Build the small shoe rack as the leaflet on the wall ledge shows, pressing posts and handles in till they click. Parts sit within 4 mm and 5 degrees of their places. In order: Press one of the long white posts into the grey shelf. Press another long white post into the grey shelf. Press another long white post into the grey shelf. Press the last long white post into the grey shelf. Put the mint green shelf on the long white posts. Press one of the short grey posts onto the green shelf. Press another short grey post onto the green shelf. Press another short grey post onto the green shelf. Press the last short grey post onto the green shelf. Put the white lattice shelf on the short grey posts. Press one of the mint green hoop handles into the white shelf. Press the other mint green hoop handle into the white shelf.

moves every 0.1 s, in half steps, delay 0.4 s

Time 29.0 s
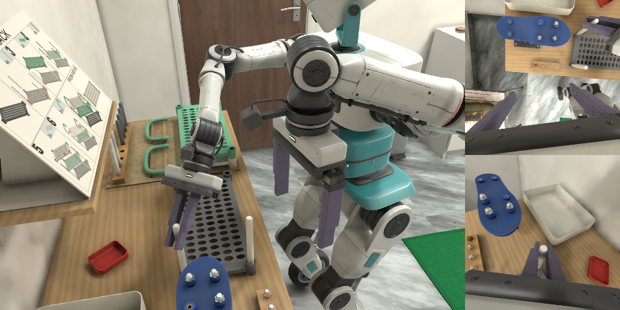C534 R459660398469571436410500544015e487597515 L523613370500600500462500593128e593572374

hold
hold
R499516501e501496499
R499504501501500499521
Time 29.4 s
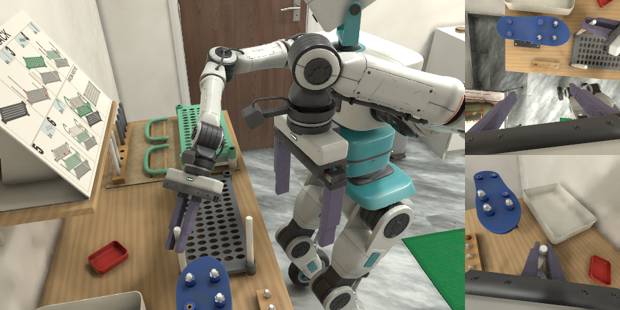C534 R459661398469570436410500544015e487598514 L524612371500600500462500593128e593572374

R500500500
hold
hold
hold
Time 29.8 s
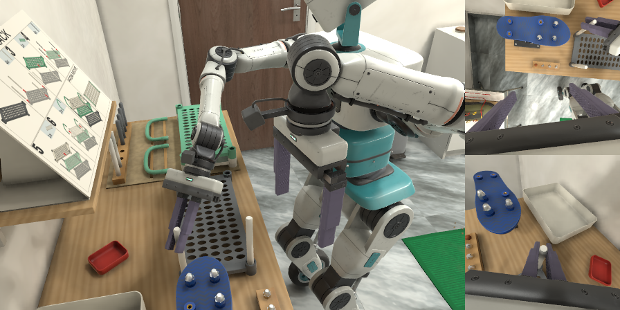C534 R459661398469570436410500544015e487598514 L523613370500600500462500593128e593572374

R500500500
hold
hold
R511482523
